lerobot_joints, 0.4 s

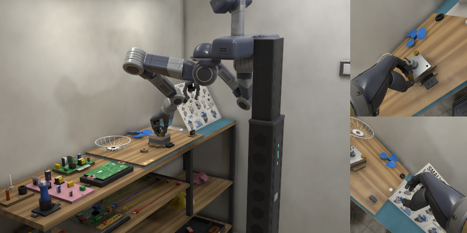R joints 68 41 -60 128 44 -101 13, 407 -236 1041, 0 0 -100, 98 21 0, 29, tips 15 25 124, 24 69 125, 6 69 125, -10 41 66, -21 39 59. L joints 23 97 -132 118 30 -60 117, 404 82 909, 0 0 -100, -99 13 1, 12, tips 16 -34 124, 23 -61 125, 6 -60 124, -10 -41 57, -21 -40 52. Torso joints 636. Base. Camera -680 1646 1476, 52 -82 -24, -84 -53 -2
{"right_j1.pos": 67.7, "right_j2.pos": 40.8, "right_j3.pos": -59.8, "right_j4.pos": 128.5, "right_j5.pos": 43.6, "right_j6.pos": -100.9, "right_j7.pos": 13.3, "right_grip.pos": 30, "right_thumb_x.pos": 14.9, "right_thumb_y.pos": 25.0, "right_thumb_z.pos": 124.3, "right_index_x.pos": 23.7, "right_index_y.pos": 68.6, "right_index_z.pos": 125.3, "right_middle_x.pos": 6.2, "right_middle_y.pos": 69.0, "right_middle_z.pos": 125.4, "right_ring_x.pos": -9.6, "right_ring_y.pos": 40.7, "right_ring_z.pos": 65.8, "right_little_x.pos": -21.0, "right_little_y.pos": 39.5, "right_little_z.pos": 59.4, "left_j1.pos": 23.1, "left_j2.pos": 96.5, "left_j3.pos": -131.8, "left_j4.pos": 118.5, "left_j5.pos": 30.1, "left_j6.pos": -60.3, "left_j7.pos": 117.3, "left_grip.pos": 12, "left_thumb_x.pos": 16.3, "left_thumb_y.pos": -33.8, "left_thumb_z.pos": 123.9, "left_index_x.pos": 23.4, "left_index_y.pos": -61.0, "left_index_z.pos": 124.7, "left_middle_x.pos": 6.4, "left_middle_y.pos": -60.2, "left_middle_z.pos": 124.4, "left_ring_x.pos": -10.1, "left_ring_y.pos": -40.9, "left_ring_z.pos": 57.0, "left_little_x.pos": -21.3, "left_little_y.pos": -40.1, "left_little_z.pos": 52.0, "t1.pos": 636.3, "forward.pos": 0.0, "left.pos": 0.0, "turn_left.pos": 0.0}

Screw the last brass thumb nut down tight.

{"right_j1.pos": 67.6, "right_j2.pos": 41.1, "right_j3.pos": -59.6, "right_j4.pos": 128.4, "right_j5.pos": 43.8, "right_j6.pos": -101.0, "right_j7.pos": 13.4, "right_grip.pos": 30, "right_thumb_x.pos": 15.0, "right_thumb_y.pos": 25.2, "right_thumb_z.pos": 124.4, "right_index_x.pos": 23.6, "right_index_y.pos": 68.1, "right_index_z.pos": 126.0, "right_middle_x.pos": 6.2, "right_middle_y.pos": 69.4, "right_middle_z.pos": 125.4, "right_ring_x.pos": -9.6, "right_ring_y.pos": 40.8, "right_ring_z.pos": 65.4, "right_little_x.pos": -21.7, "right_little_y.pos": 39.5, "right_little_z.pos": 59.5, "left_j1.pos": 18.0, "left_j2.pos": 92.8, "left_j3.pos": -127.1, "left_j4.pos": 116.0, "left_j5.pos": 39.1, "left_j6.pos": -74.5, "left_j7.pos": 127.4, "left_grip.pos": 17, "left_thumb_x.pos": 16.3, "left_thumb_y.pos": -30.9, "left_thumb_z.pos": 124.0, "left_index_x.pos": 23.6, "left_index_y.pos": -63.9, "left_index_z.pos": 125.2, "left_middle_x.pos": 6.4, "left_middle_y.pos": -62.8, "left_middle_z.pos": 124.9, "left_ring_x.pos": -9.9, "left_ring_y.pos": -40.8, "left_ring_z.pos": 57.3, "left_little_x.pos": -21.4, "left_little_y.pos": -40.3, "left_little_z.pos": 52.8, "t1.pos": 635.1, "forward.pos": -0.1, "left.pos": 0.0, "turn_left.pos": 0.0}
